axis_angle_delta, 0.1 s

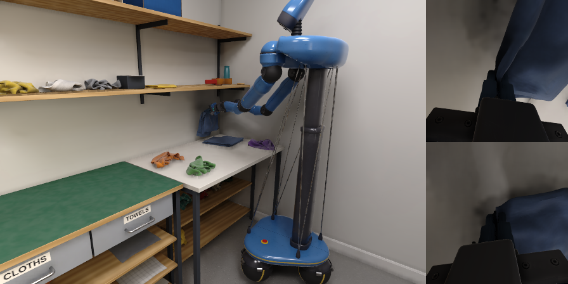R 824 -356 1076, 95 3 -31, -30 -10 -95, 7. L 800 -150 1078, 94 -12 -31, -33 -22 -92, 8. Base. Camera -503 1609 1383, 56 -79 -25, -82 -58 1

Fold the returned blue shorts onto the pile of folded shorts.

right position: 0.0 0.0 0.0; rotation: 0.49 -0.86 -0.12 0.1; gripper: 0.5
left position: -0.1 0.0 0.0; rotation: -0.12 -0.97 0.22 0.2; gripper: 0.4
base: 0.0 0.0 0.0
